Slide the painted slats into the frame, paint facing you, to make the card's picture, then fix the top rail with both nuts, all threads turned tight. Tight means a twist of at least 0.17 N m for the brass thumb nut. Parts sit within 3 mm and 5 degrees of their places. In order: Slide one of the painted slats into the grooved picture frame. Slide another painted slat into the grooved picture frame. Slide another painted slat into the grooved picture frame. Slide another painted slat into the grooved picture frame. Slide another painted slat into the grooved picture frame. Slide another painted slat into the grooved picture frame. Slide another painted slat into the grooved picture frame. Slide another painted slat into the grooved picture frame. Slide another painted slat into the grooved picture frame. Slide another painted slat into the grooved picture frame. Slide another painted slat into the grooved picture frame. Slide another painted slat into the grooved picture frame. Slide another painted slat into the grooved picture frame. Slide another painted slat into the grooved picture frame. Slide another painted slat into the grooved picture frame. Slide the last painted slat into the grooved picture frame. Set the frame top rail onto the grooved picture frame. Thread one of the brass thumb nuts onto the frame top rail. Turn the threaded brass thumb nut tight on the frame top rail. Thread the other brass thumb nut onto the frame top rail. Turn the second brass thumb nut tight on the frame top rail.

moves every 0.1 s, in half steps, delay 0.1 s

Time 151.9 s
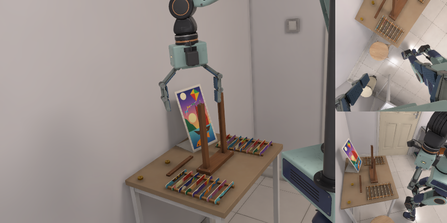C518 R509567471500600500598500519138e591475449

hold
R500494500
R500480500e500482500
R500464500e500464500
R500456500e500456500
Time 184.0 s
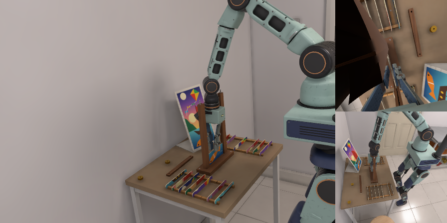C518 R532643569497600502421496561014e572494558

R503390504
R501386507
R501388507
R494390511
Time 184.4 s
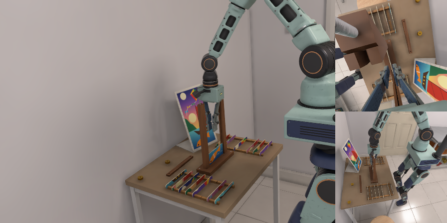C518 R532622570497600503421496561014e584483554

R486398513
R471424512
R456458506496500498500
R435494495
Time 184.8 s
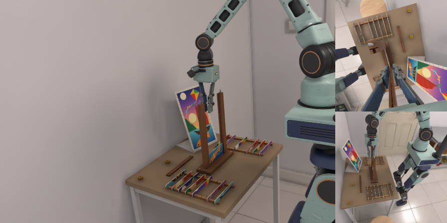C518 R527602573497600502421497561014e592476548

R416520483
R409542472501500498500
R408556465
R419566457500500500500
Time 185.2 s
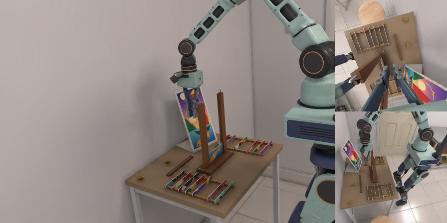C518 R510609569499600501421499561014e581483552

R430572449
R442580442
R452584436499500502500
R464586436
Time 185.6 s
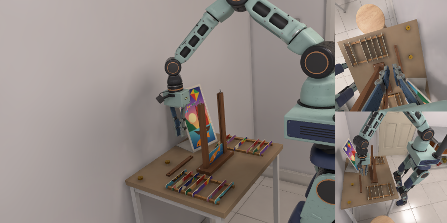C518 R496625557500600501421499561014e564495552

R468590437500500500500
R470596441
R471596448
R482582466
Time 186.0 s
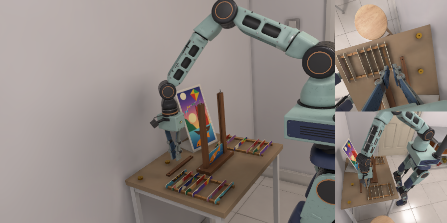C518 R489645544501600500421501561014e550509547

R492560482
R498532492
R499510497
R500500500
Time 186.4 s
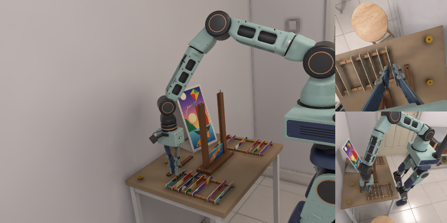C518 R487656540500600500421500562014e543518544

hold
R500502500
R496516498
R496532495
R497538496
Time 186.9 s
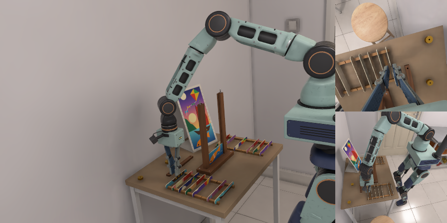C518 R487657540500600500421500561014e543519544

R499532497
R500516500
R500504500
hold
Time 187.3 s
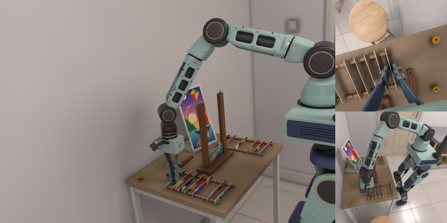C518 R487664540500600500421500561014e541524544

R500500500498500499486
hold
R502500501500500500500
hold
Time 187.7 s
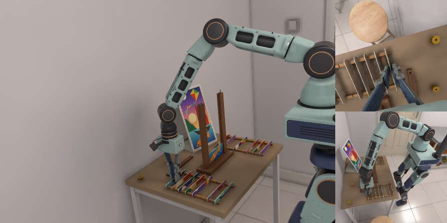C518 R486663540500600500421501562007e541525544

R500500500
hold
R500484500
R500456500
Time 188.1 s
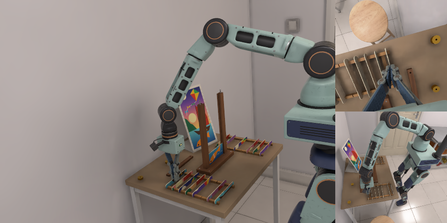C518 R487663540500600500421500561001e541523544

R501424503
R507402508
R516392517
R524394527
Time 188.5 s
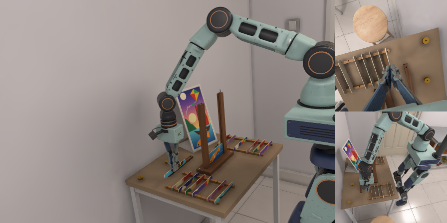C518 R487649541500600500421500562001e546513544

R533398536
R537400540
R540402544
R542404545
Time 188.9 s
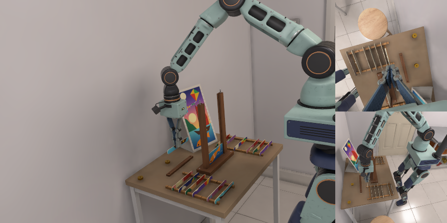C518 R495624549499600500421499561001e563493547

R542404545
R542406545
R546408545
R553408544
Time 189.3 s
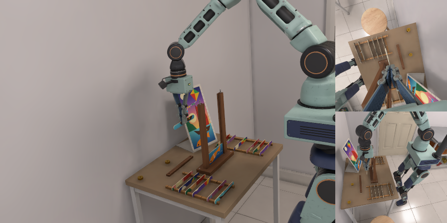C518 R503605557499600500421499561001e574484547

R563416540e572458488
R574426535
R582438530
R585454523
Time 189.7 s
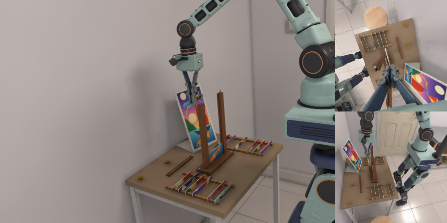C518 R516587566499600500421499562001e590474543

R573476516
R549498510
R522510505
R508508502
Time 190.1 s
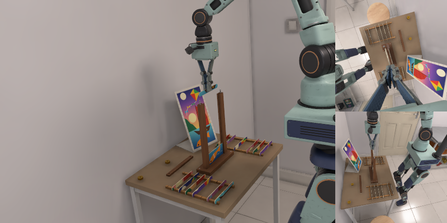C518 R531581569499600500421500562001e601468536

hold
hold
hold
R498522499
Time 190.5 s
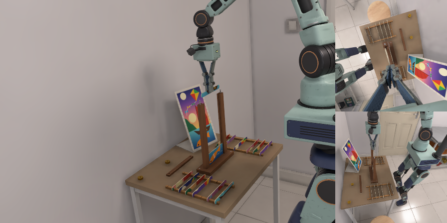C518 R533582570500600500421500561001e601468536

R497542496
R496546498
R498540499
R500550500
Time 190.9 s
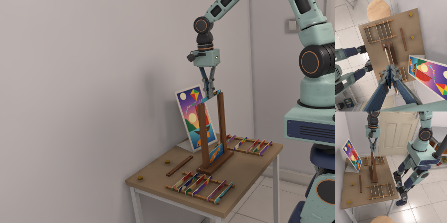C518 R532590569500600500421500561001e598470540

R500570500501500503500
R500588500503500504500
R500596500
R500602500504500505500
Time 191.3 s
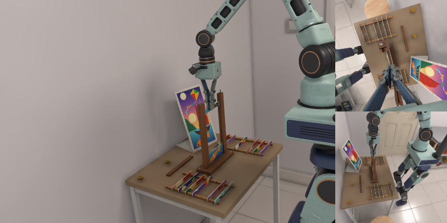C518 R532603569499600500421500562001e594474546

R500600500
R500600500
R498602499
R498598499
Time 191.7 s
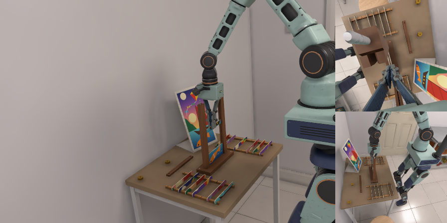C518 R532625569498600502421497562001e583483554

R500590500
R501566503
R499544502503500504510
R500520500501500503508
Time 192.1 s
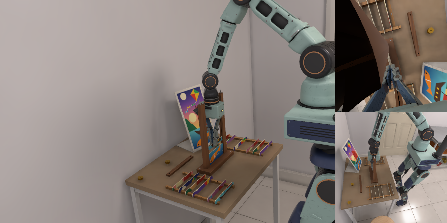C518 R532644569498600501421498561001e572495559

hold
hold
hold
hold
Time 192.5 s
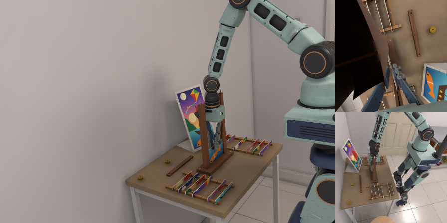C518 R532647569497600501421497561014e570497559

R500464500
R502426501
R510402498
R515398492
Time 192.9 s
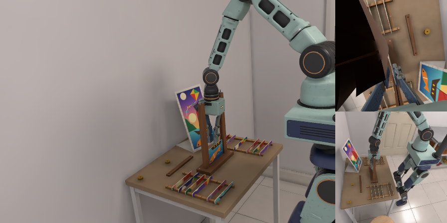C518 R533636569497600502421496562014e575491557

R524410481
R530430469
R531462451499500497500
R525486432
